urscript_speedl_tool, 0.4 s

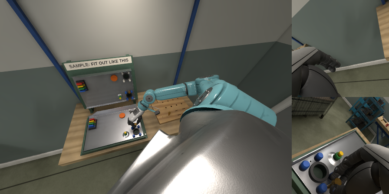R -66 579 313, -2 100 -1, -88 -2 -47, 6, tips 14 36 123, 25 57 126, 6 57 125. L -447 379 -98, 0 100 0, 76 0 -65, 96, tips 15 12 123, 21 -106 124, 4 -106 125. Base. Head -50 46. Camera 634, 0 72 69, 100 0 0

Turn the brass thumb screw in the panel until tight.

speedl(in_tool([0.005, 0.008, -0.001, -0.01, 0.00, 1.61]), a=5) # right
rq_move(255) # right
set_thumb([0.000, 0.000, 0.000]) # right
set_index([0.000, 0.000, 0.000]) # right
set_middle([0.000, 0.000, 0.000]) # right
speedl(in_tool([0.000, 0.000, 0.000, 0.00, 0.00, 0.00]), a=5) # left
rq_move(0) # left
set_thumb([0.000, 0.000, 0.000]) # left
set_index([0.000, 0.000, 0.000]) # left
set_middle([0.000, 0.000, 0.000]) # left
set_base([0.000, 0.000, 0.000])
set_head([0.00, 0.00])
